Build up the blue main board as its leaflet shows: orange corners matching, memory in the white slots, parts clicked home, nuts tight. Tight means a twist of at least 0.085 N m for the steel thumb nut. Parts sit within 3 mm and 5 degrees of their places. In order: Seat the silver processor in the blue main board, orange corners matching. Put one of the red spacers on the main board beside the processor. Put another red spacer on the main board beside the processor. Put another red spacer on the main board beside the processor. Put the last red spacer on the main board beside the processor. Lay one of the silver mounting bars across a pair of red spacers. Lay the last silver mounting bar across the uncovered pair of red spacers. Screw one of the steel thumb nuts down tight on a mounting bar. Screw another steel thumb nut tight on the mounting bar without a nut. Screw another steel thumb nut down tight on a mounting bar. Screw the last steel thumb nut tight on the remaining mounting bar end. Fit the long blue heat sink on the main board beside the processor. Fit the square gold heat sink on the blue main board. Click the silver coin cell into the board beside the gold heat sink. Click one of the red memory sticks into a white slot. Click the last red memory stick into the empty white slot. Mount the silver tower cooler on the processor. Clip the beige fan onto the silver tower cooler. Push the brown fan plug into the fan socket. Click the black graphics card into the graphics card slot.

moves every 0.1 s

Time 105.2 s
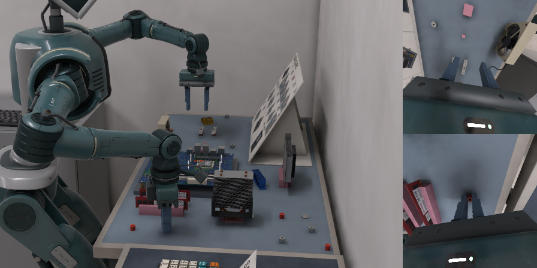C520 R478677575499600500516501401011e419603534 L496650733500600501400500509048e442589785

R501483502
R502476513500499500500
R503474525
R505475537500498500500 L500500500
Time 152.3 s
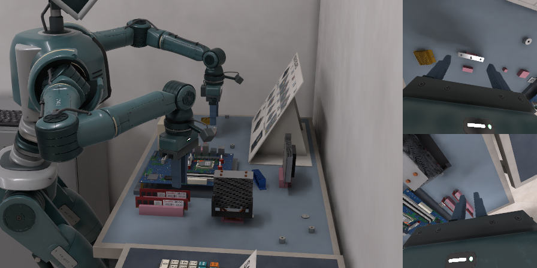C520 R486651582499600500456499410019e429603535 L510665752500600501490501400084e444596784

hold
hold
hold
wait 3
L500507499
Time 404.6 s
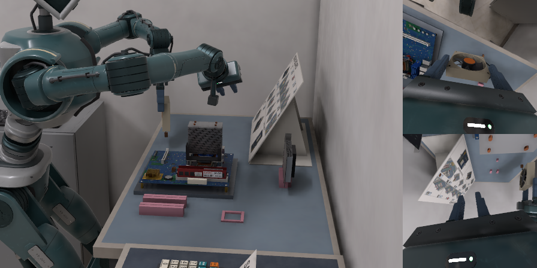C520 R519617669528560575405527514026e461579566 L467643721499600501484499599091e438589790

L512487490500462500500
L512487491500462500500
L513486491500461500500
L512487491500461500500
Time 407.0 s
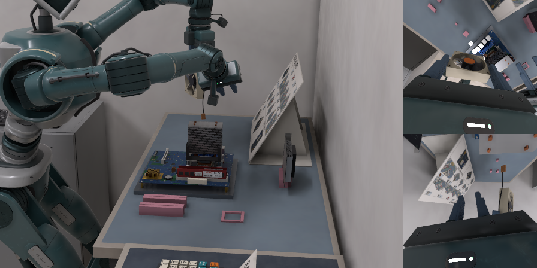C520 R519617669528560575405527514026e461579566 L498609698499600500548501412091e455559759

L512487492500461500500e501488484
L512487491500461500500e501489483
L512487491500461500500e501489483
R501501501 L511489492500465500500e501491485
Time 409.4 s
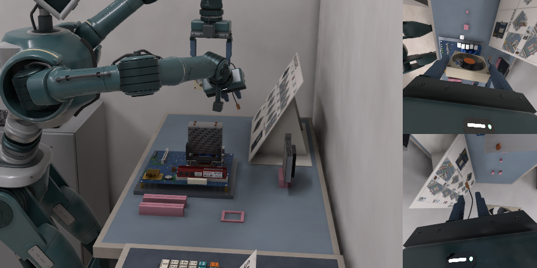C520 R522624677528560575405527514026e466581574 L506603693499600500598501479091e456553749

hold
hold
hold
hold
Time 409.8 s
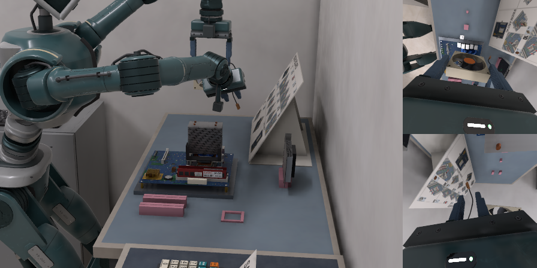C520 R523624677528560575405527514026e466581574 L506603693499600500598501479091e456553749

R503504504
R505508507
R506510509500501501500
R506509509
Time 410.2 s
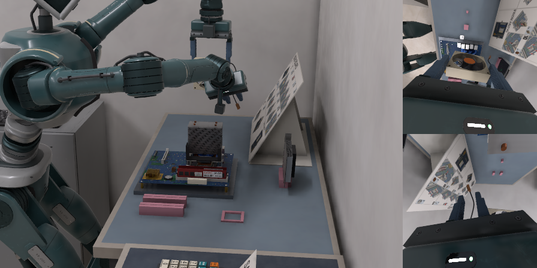C520 R524627680528560575405526514026e468583576 L506603693499600500598501479091e456553749

R505508509
R504507508
R503506508
R503505507
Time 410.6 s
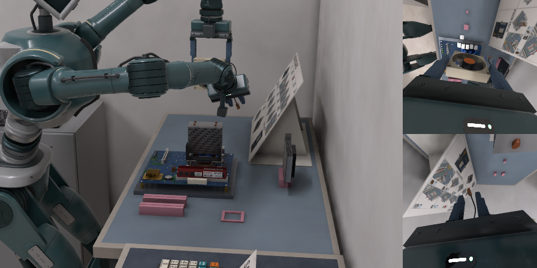C520 R526630683528560575404526515026e470584580 L506603693499600500598501479091e456553749

R501503504
hold
hold
hold
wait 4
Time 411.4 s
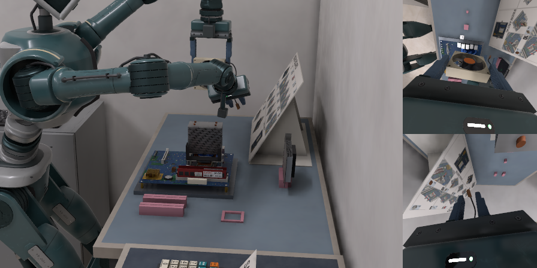C520 R526631684528560575405526515026e470585581 L506603693499600500598501479091e456553749

R500499500499500500474
hold
R500500500500500500500
hold
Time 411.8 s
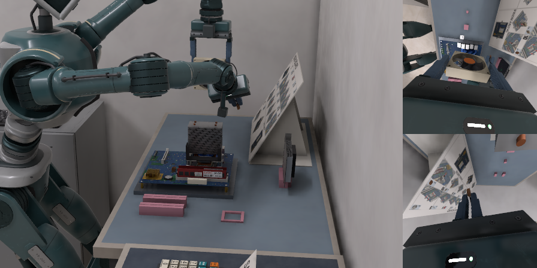C520 R526631684528561575405526515008e470584581 L506603693499600500598501479091e456553749

hold
hold
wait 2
R499500497 L500500499500502500500
R498500493 L500500497500506500500
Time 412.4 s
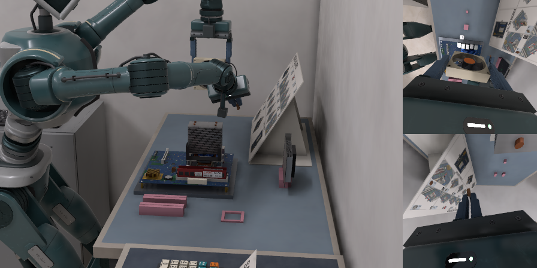C520 R526631684528560575405526515007e470584581 L506603692499600500597501477091e456553749

R497500488500500501500 L501501494501512500500
R495500482500499502500 L501501491501517500500
R491501475501499502500 L502502488500524500500
R488501470501500503500 L502502485499530500500
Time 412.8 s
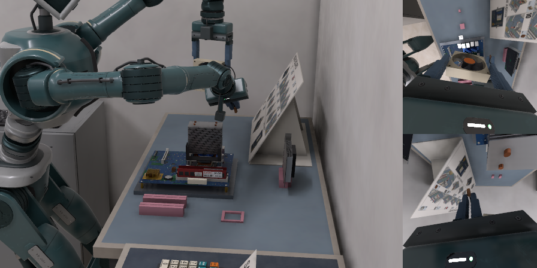C520 R523631675526560575404524514007e467586574 L507604688499600500586501450091e459555746

R484501467500500504500 L502502482500535500500e508506487
R481501465500499504500 L501503479500539500500e509505483
R478501465501499503500 L501503477500541500500e509507482
R476501468501499504500 L501503477500541500500e509508482
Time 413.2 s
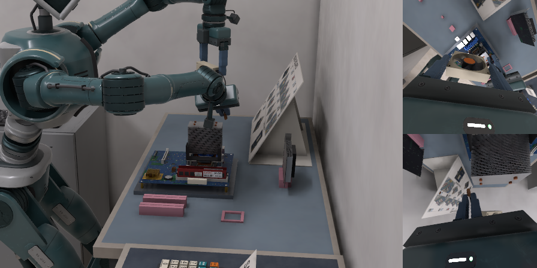C520 R515631660523561576403519514007e459588560 L507605679499600501545501411091e463558740

R474501471500499504500 L500502476500542500500e509509481
R473501473500499504500 L499502476500542500500e508508481
R471502477501499504500 L498503476500542500500e507508481
R471501480501499504500 L497503476500542500500e506507481
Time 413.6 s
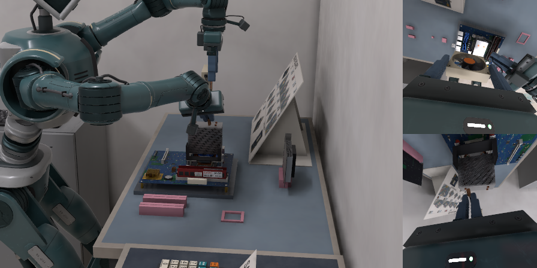C520 R503632649518561577402513513007e448589549 L507606669499600502484501401091e466561731

R471501483500499504500 L496503475499542500500e505507481
R472501487500499504500 L496503476499541500500e504506481
R473501491501499504500 L495503476500542500500
R474501493501499504500 L494503476500542500500
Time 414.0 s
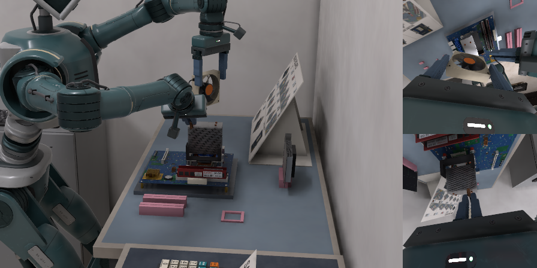C520 R491632644514562577401507512007e439591542 L505607658499600502429501429091e468564723

R476501496501499504500 L493503477500541500500
R477501499500499504500 L492503479500541500500
R481503501500499504500 L492504481500538500500e500504486
R485505502501499503500 L493506484500533500500e500503488
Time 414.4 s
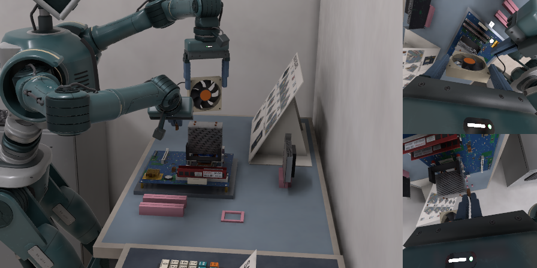C520 R482633643510562578401502511007e434592539 L502609650499600502402500479091e469567716

R489509503501499502500 L494510486499527500500e502505490
R492512503500499502500 L496514490499521500500
R496517503e503501501 L497518494500514500500
R498521502e504502502 L498521497500509500500
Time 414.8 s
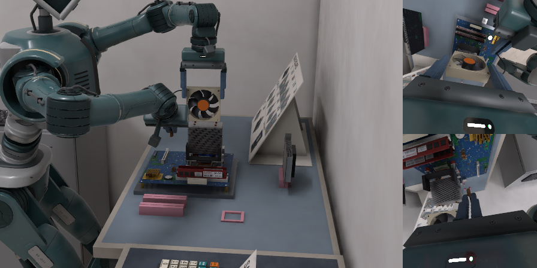C520 R479639644507562578400499510007e434593539 L500616646500600502400500507091e470570713

R499523502 L499523499
R500525502 L500524501
R501523502 L501523501
R501522501 L500522502
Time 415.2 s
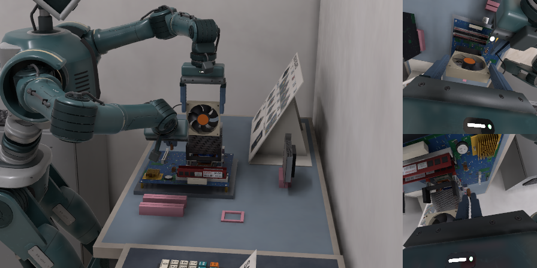C520 R479649645508562578401499510007e436596540 L500626646500600502400499509091e472576715

R500519502 L500518502
R500515502 L500514503
R500509501 L500509502
R500506501 L500506501e500499501
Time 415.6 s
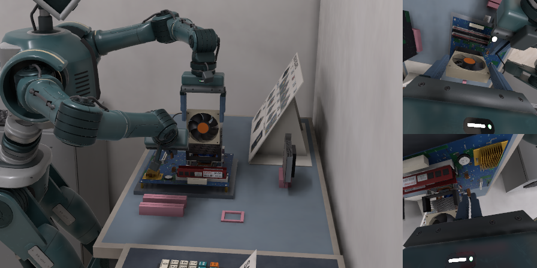C520 R479654646508562578401499510007e438598541 L500631647500600501400499509091e473579716

hold
hold
hold
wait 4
L500502502500501499500
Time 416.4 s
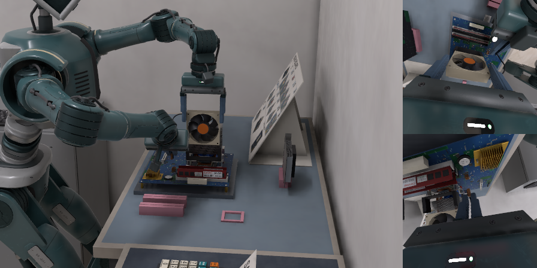C520 R479655646508562578401500510007e438598541 L500632647500600502400500509091e473578716

L501504503
L501506502
L500506501
hold
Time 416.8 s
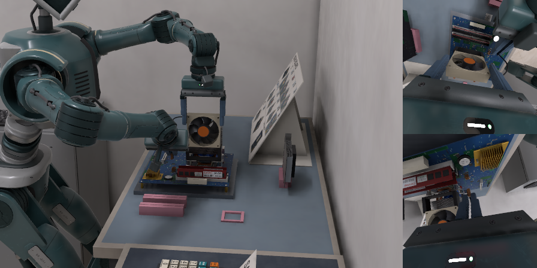C520 R479655646508562578401500510007e438598541 L500634648501600501400500510091e474579717

hold
L500500500
hold
L500501500
L500506500
L500512500
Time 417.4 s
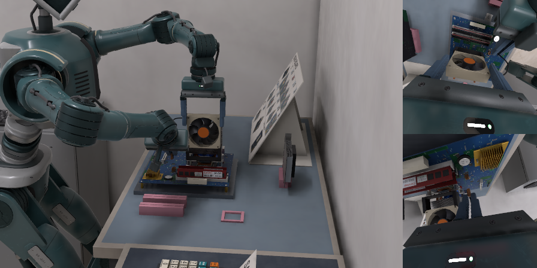C520 R479655646508562578401500510007e438598541 L500635648501600502400500510091e474580717

L500515500
L500515500
L500513500
L500511500
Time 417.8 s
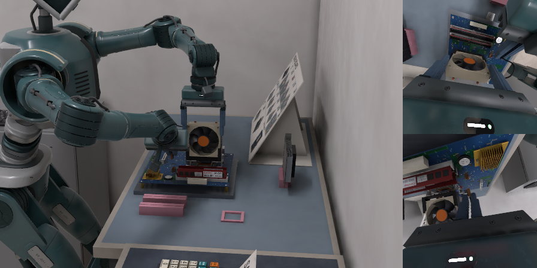C520 R479655646508562578401500510007e438598541 L501642648500600502400500510091e475583718

L500509500
L500508500
L500509500
L500511500
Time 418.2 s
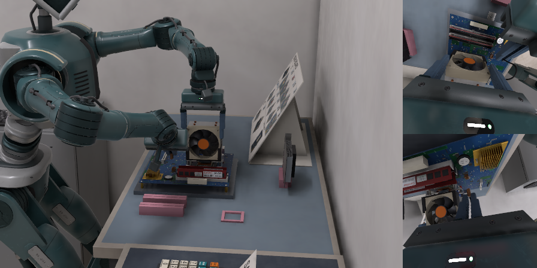C520 R479655646508562578401500510007e438598541 L500643648501600502400501510091e475584717

L500512500
hold
hold
L499507500
L499504500
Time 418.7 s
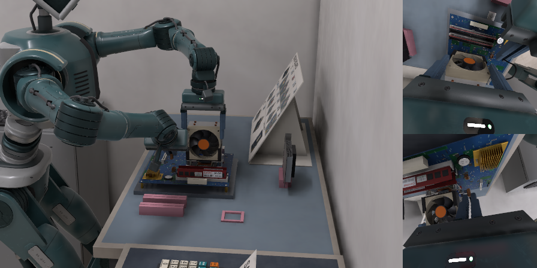C520 R479655646508562578401500510007e438598542 L501643648500600502400500510091e475585717

L499500500
L499497500
hold
hold
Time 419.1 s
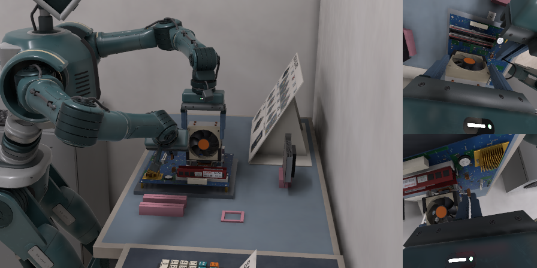C520 R479655646508562578401499510007e438598541 L501643648500600502400500510091e475585718

hold
R500500500 L499497500500500500512
hold
hold
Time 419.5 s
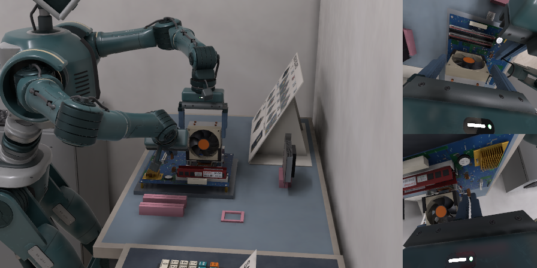C520 R479655646508562578401500510007e438598541 L500643648500600502400500510103e475584718

hold
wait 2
L500496500e499494499
L500488500
L500479500
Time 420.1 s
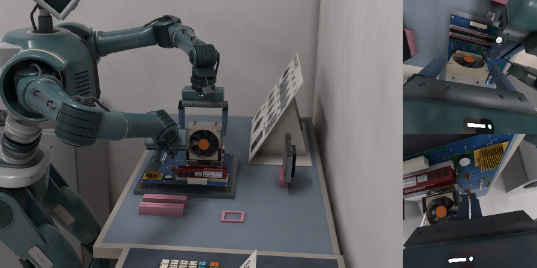C520 R479655646508562578401500510007e438598542 L500640648500600502400500510103e474582717

L500473500
L502469504
L504467511
R500502502 L508473522
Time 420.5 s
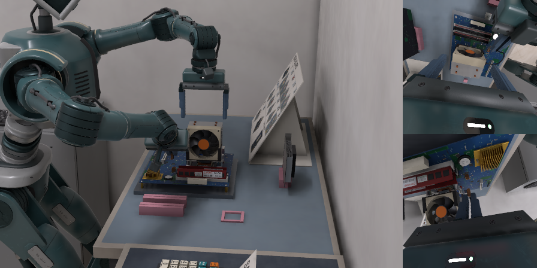C520 R479655646508562578401500510007e438598542 L501627650500600502400500510103e473577719

R501504507 L512486534e498491527
R502507511 L515496541500500500500
R502509513 L516499543
R501510512 L512500536
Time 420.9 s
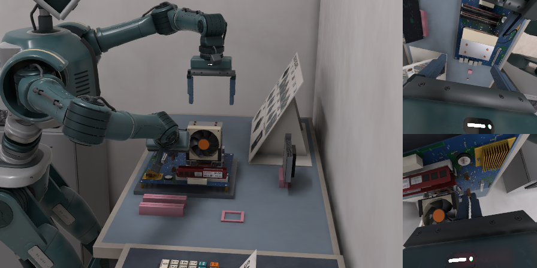C520 R480658650507562578400500510007e442598544 L507624666500600501400500510103e472575732

R501510509501501501500 L509500527500500500500
R501510505 L506500516
R500510502500500500500
R500508501 L500500501
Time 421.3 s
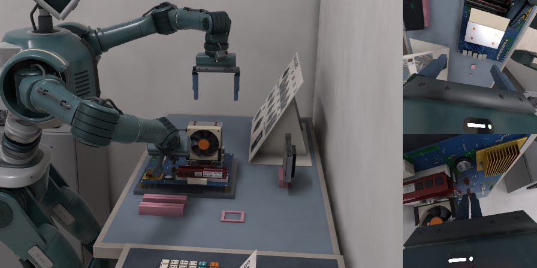C520 R480662653507562578401499510007e446600546 L510624674500600501400500510103e472576738

R500504500
hold
hold
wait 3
R500502500
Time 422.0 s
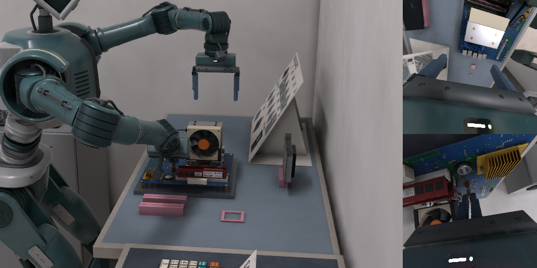C520 R480663653507562578401499510007e446601547 L509624674500600501400500510103e472576738

R500505499
R500506500
R500506500
R500507501
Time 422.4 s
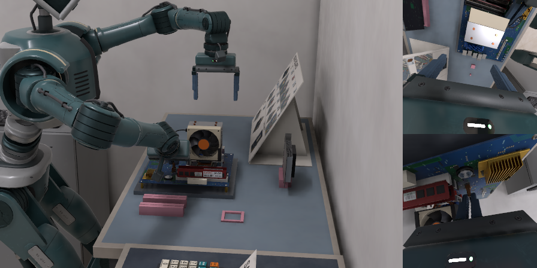C520 R480664652508561578401499510007e446602547 L509623674500600501400500510103e472576738

R500508501
hold
hold
R499504501
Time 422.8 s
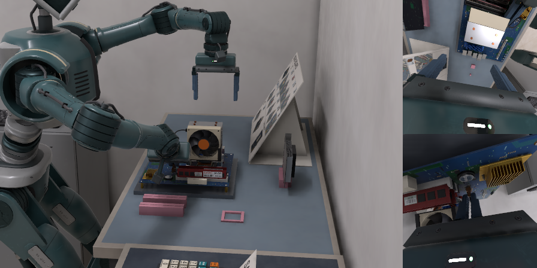C520 R480666652508561579401499510007e446602547 L509624674500600501400500510103e472576738

hold
hold
R499505501
R499507501
hold
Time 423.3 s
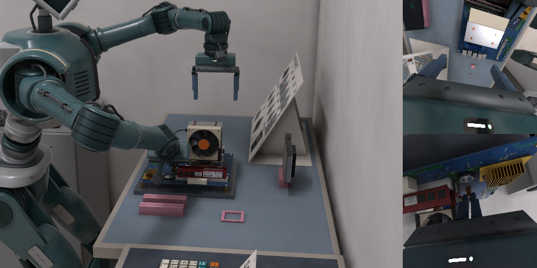C520 R480666652508561579401500510007e446603547 L509623674500600501400500510103e472576738

R500506501
R499504501
R499501501
hold
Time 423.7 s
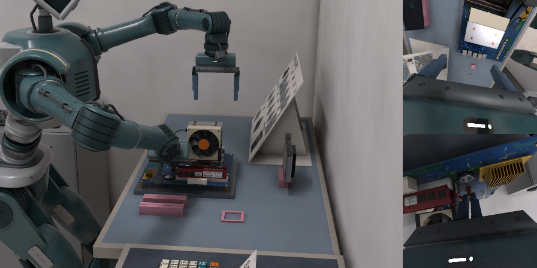C520 R480666652508561578401499511007e446603547 L509624674500600501400500510103e472576738

hold
R499501501500500500510
R499501501500500500508
hold
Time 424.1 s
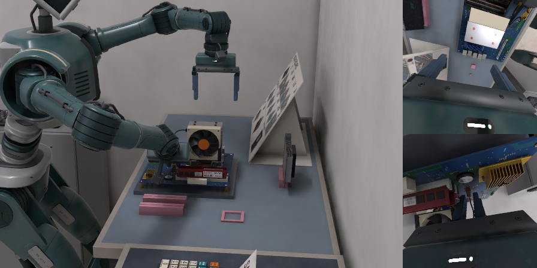C520 R480666653508562578401499511015e446602547 L509624674500600501400500510103e472576738

hold
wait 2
R501499500
R500495497
R499491494e494493495
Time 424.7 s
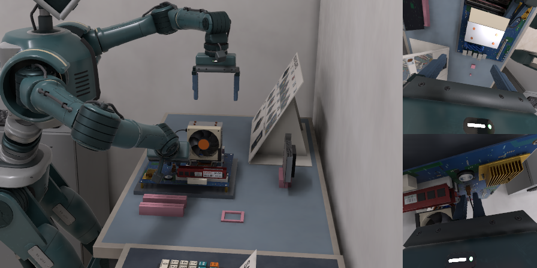C520 R480665652508562578401499511015e446602547 L509624674500600501400500510103e472576738

R498487490
R499484488
R498480483497500500500
R497478477494500501500
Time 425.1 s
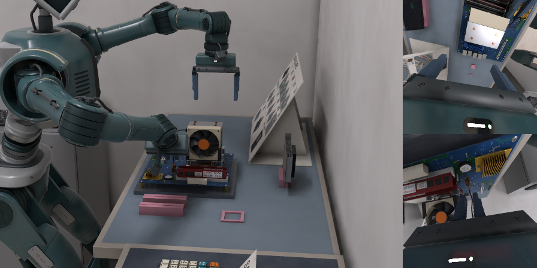C520 R479657645508564577401500511015e440598543 L509624674500600501400500510103e472576738

R497478473490500501500
R497479473487500502500
R498483478489500502500
R498489484492500501500
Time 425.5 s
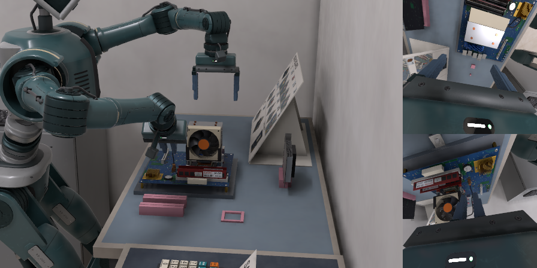C520 R478649635507575566401499511015e433593539 L509624674500600501400500510103e472576738

R499495492
R500498498498499500500
hold
hold
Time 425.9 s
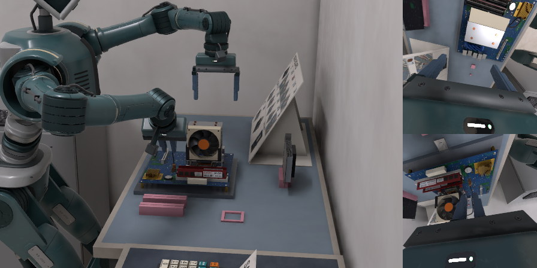C520 R478648634506577564401500510015e432592539 L509624674500600501400500510103e472576738

R500501500
hold
R500501500
R500501500
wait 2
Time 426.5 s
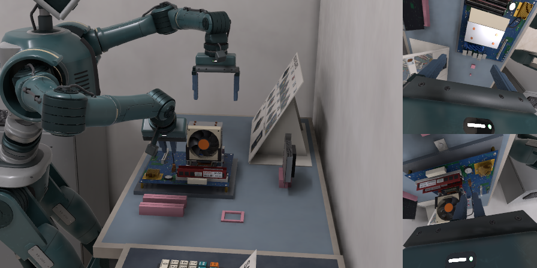C520 R478649634506577564401500510015e432592539 L509624674500600501400500510103e472576738

hold
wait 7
R501494495493500501500
R502487490485500502500
R504480486477500502500e517471513
